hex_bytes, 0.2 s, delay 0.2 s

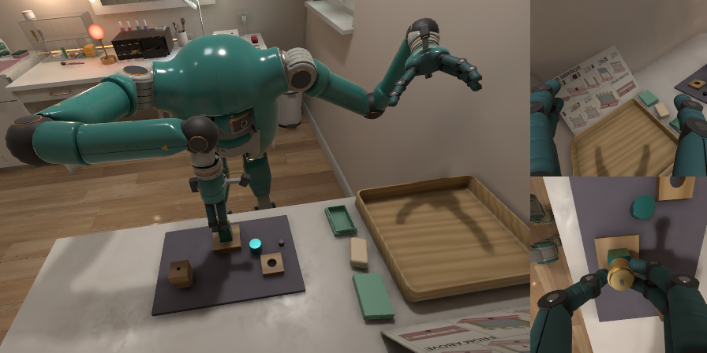R -135 509 413, 2 100 -6, 11 -6 -99, 20, tips 0 -18 145, 12 19 147, -12 18 146. L 338 271 544, -24 22 -94, -86 40 32, 126, tips 0 75 145, 12 -74 147, -12 -74 147. Base. Camera 604, -4 67 74, 100 6 0

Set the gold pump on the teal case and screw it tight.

80E8008037ED7BCD08F5C8007E080D80082081180081980B800800800800800800000800800800800800800800800800800800800
